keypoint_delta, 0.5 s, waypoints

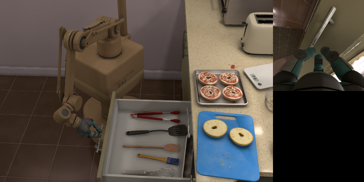R -251 1410 1199, 77 64 -5, 64 -77 -5, 13, tips 0 -18 120, 15 9 123, -13 7 122. Camera 2094, -2 68 74, 100 3 0

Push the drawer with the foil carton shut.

R520500499503497501498504501t500500500i500500500m499501501
